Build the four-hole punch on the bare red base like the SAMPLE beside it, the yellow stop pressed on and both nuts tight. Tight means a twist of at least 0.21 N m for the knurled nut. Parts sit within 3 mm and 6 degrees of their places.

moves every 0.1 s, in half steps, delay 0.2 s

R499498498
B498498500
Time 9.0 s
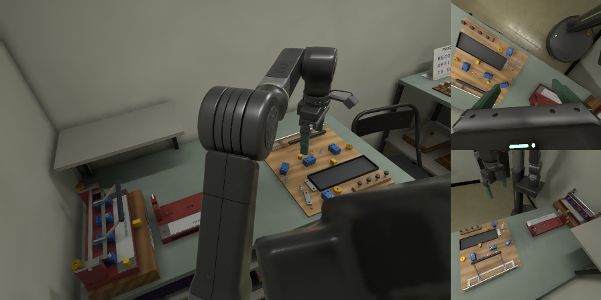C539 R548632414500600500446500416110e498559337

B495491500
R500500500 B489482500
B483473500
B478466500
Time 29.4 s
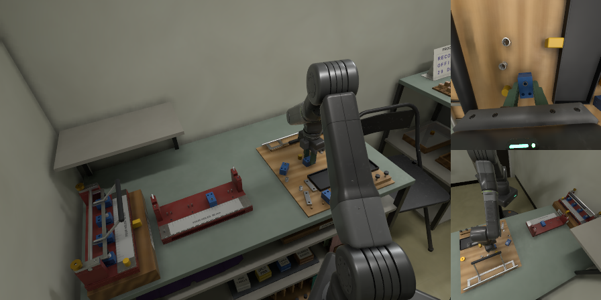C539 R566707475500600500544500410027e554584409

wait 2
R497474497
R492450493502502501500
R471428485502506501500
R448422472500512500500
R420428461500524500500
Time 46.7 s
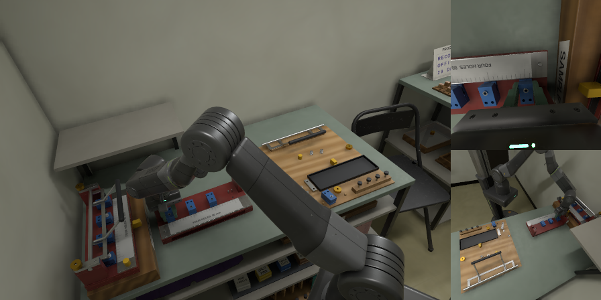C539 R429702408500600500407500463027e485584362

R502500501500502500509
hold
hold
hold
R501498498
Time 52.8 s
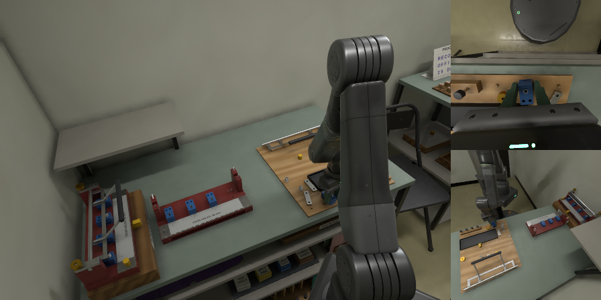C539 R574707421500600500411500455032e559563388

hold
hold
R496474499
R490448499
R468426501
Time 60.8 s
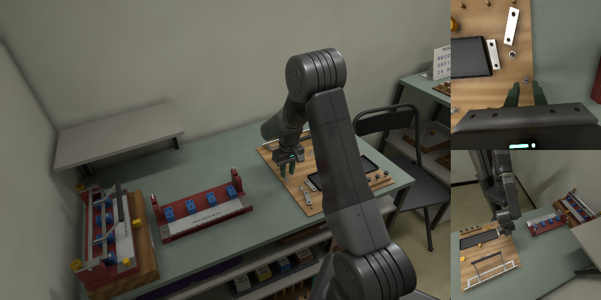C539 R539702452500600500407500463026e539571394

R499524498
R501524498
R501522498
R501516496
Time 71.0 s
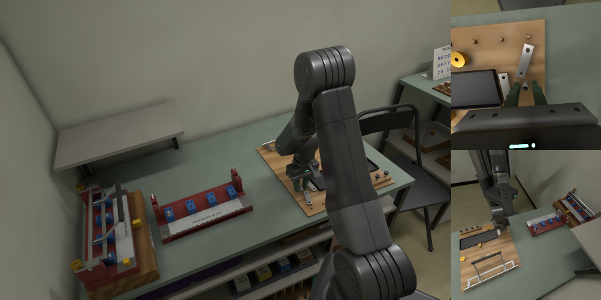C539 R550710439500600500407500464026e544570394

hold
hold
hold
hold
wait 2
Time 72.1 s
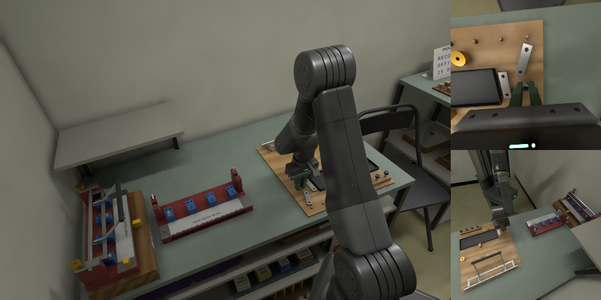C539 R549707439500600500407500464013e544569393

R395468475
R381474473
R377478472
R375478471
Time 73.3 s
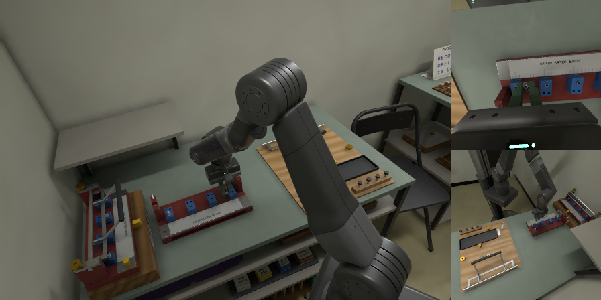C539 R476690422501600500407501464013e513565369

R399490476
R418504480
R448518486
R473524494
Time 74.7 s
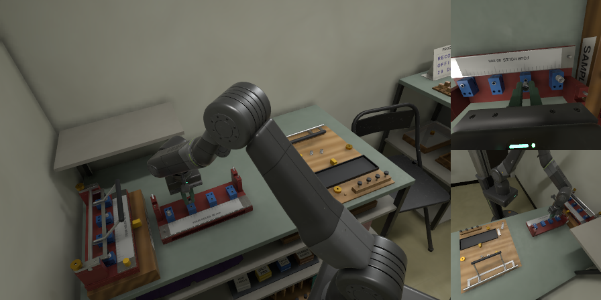C539 R447692416500600500407500464013e497574365

R501508498
R501506498
R502506499
hold
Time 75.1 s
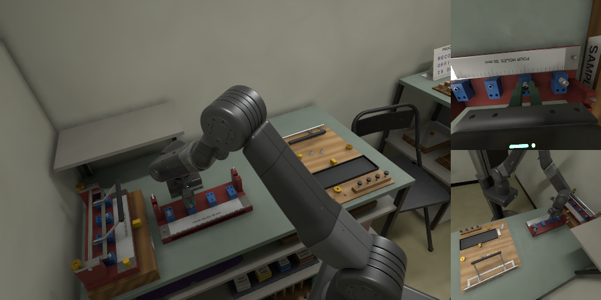C539 R447696416500600500407500464013e495575366

R502508499
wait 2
R502504499
R500502500
R501502498
hold
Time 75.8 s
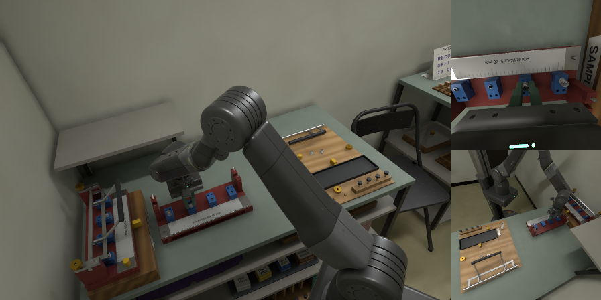C539 R447696416500600500407500464013e495576366

R501500496
R504500495
R505500497
R506500500
hold
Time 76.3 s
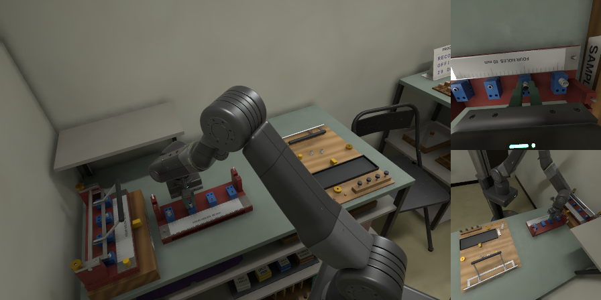C539 R447696416500600500407500464013e495575366

R501500502
R499500504
R498500501
R499500498
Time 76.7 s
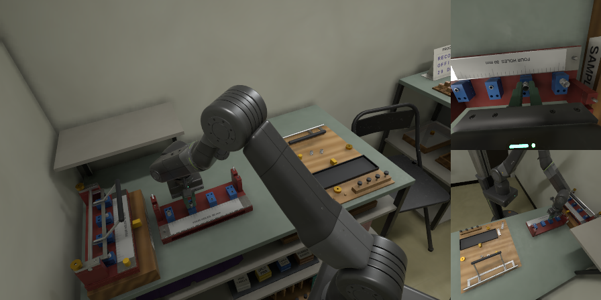C539 R448696416500600500407500464013e496575366

R499500496
hold
R502502494
R503502497
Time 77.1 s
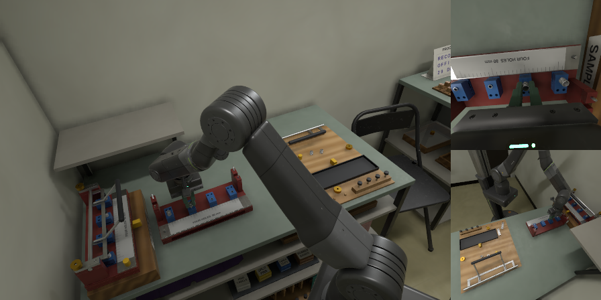C539 R447696416500600500407500464013e495576366

hold
R504506501
hold
hold
R502504501
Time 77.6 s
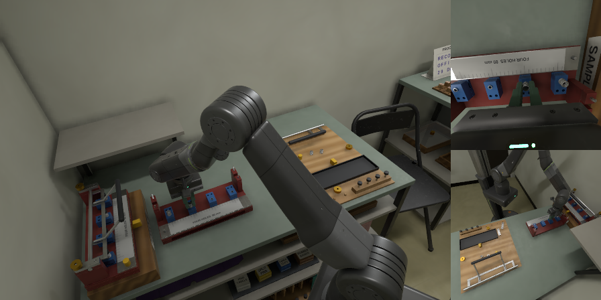C539 R447696416500600500407500464013e495576366

R502502501
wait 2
R504500501
hold
R504500499
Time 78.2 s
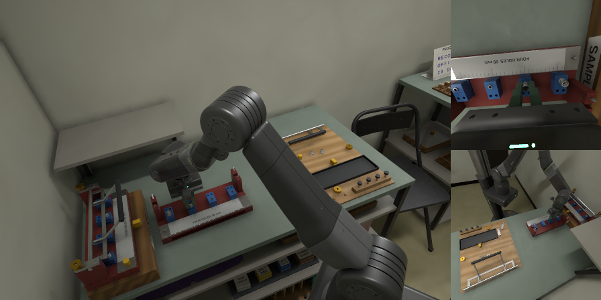C539 R447696416500600500407500464013e495576366

R503500497
hold
R501500496
R499500498
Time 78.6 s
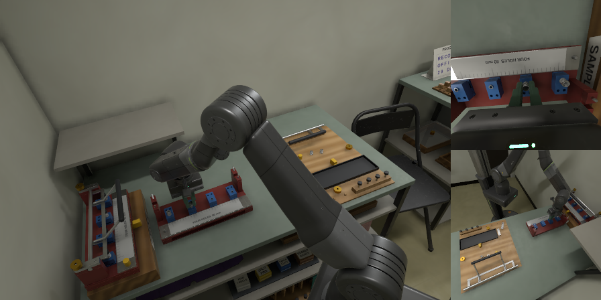C539 R448696416500600500407500464013e496575366

hold
R498500501
hold
R501498502
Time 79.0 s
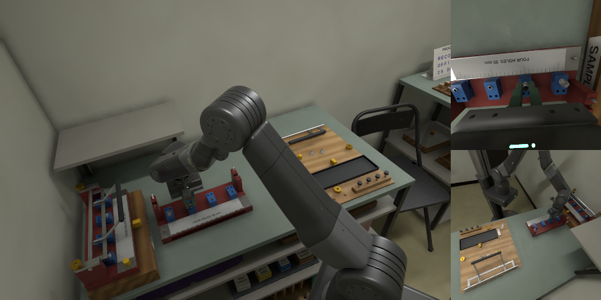C539 R447696416500600500407500464013e495576366

hold
R504498501
R504498499
R505498497
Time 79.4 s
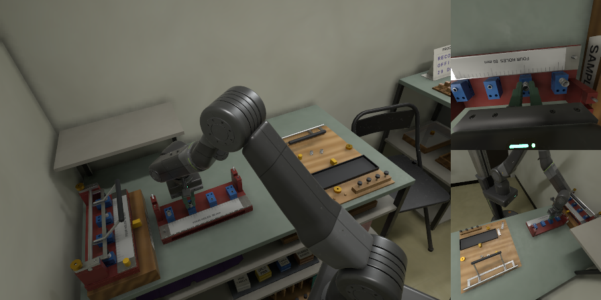C539 R447696416500600500407500464013e495576366

hold
R501498496
R500498494
R499498496
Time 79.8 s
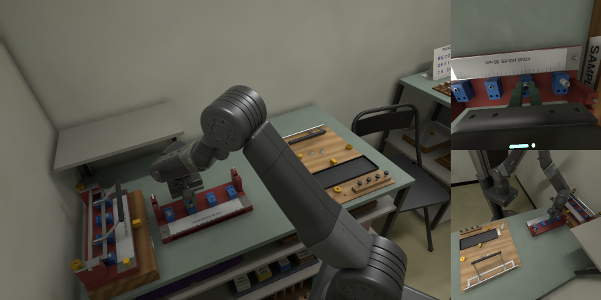C539 R448696416500600500407500464013e496575366

R497500497
R496500499
R498500501
R501498504
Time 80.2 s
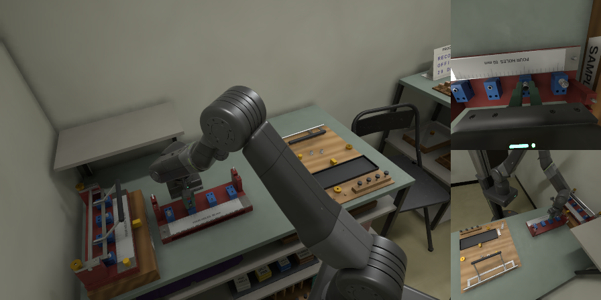C539 R447696415500600500407500464013e495576366

R503498505
R505498504
R508498502
R506498500
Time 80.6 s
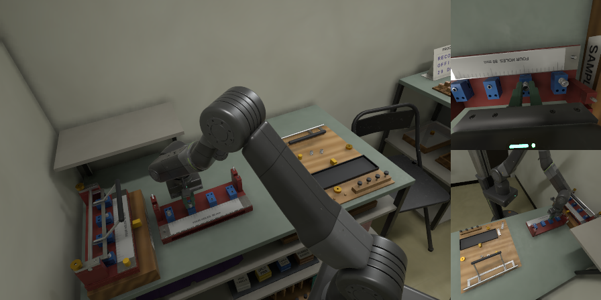C539 R447696416500600499407500464013e495576367

R505498497
R501500496
R499500498
R498502499
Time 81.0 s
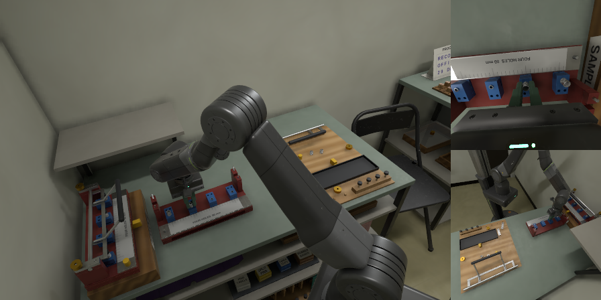C539 R448696416500600500407500464013e496576366

R499504498
R501502498
hold
hold
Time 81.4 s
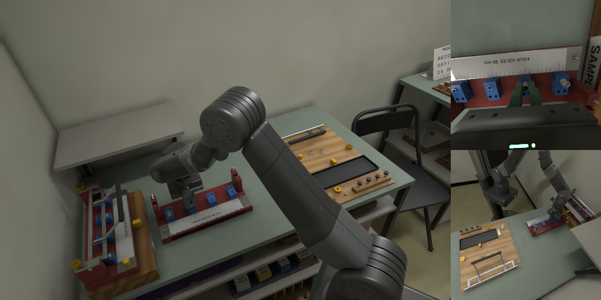C539 R447697416500600500407500464013e495576367

R502500499500500500510
R502500499500500500507
hold
hold
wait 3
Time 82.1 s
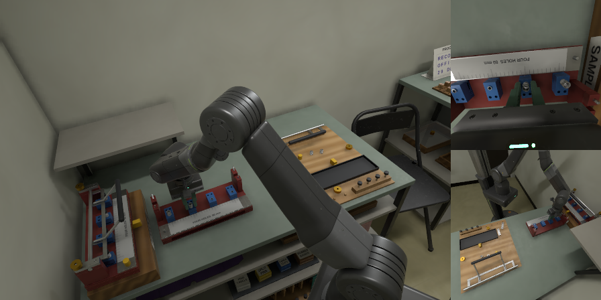C539 R447697416500600500407500464020e495576367

hold
R504476501
R509452505
R529436515
R552438528500500500503
R577450544
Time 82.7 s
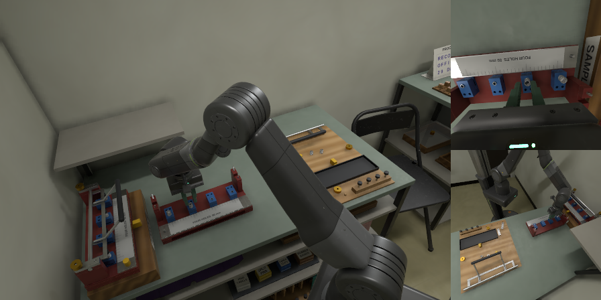C539 R449691417500600500407500464020e497574366

R596466556
R607484561
R609494562
R609500562
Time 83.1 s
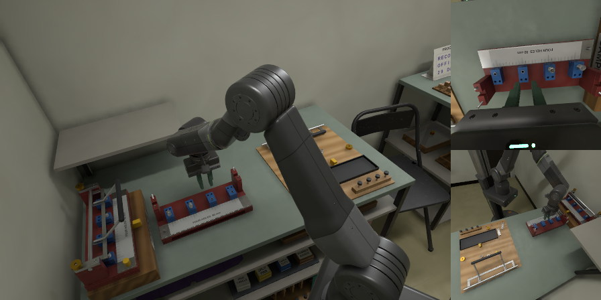C539 R466682427500600500407500464023e508567368

R609500562
R609502562
R608502564
R608502564
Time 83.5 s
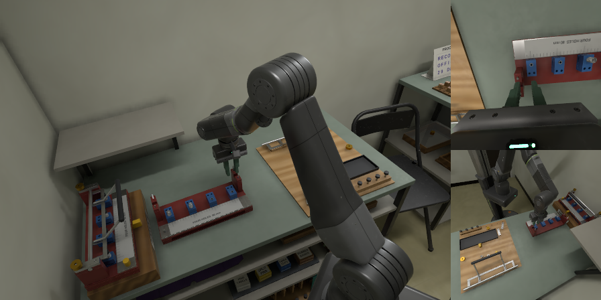C539 R489682441500600499407499464023e519565375

R609500562
R609500560
R609500562
R607500561
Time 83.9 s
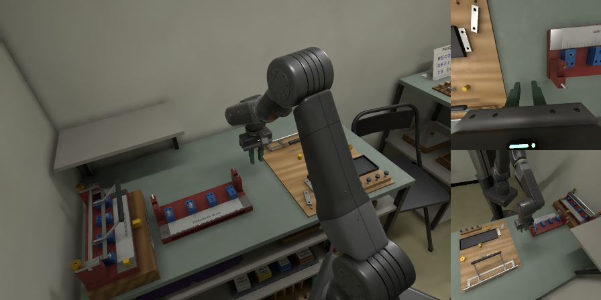C539 R512682455500600499407499464023e529566383

R607502561
R607502561
R609502562
R608506559
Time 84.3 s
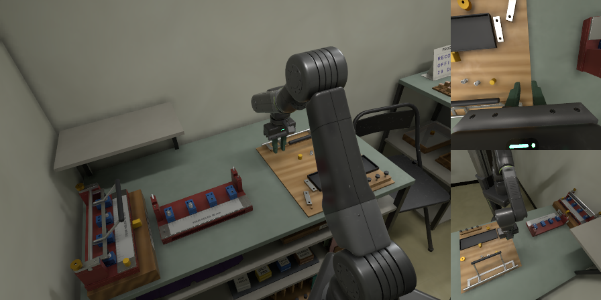C539 R535683468500600499407499464023e539569392

R606514559
R598530556
R588546549
R566556537
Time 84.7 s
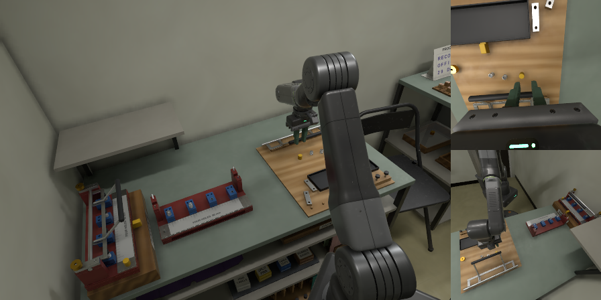C539 R558686482500600499407499464023e550576402

R543560523
R520552510
R508538502
R502518499
